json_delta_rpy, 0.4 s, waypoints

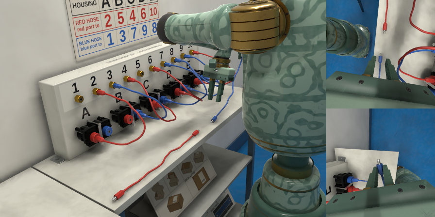R 374 -450 176, 12 -19 -98, -96 -27 -7, 15. L 323 -77 108, 5 26 -96, 99 -11 2, 27. Base. Camera -204 913 554, 57 -72 -40, -80 -60 -6

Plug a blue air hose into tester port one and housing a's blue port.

{"right": {"position": {"x": 0.0, "y": 0.2, "z": 0.1}, "grip": 0.00}, "left": {"position": {"x": 6.7, "y": -16.2, "z": -75.5}, "rotation": {"roll": -3.7, "pitch": 1.6, "yaw": 8.2}}}
